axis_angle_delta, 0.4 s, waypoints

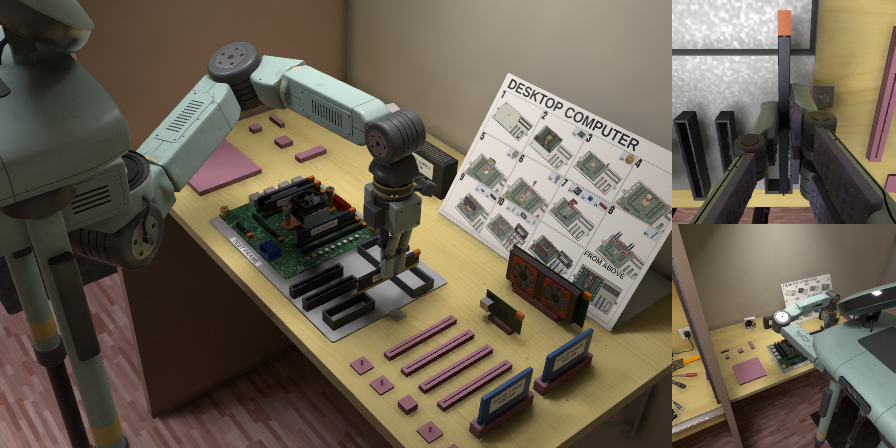R 599 -221 931, 1 -1 -100, -1 -100 1, 6. Base. Camera -71 -976 1761, 48 65 -60, 80 -59 0

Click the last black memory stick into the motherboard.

position: 0.9 12.2 0.4; rotation: 0.83 0.56 0.09 0.5; gripper: 0.0
base: 0.0 0.0 0.0
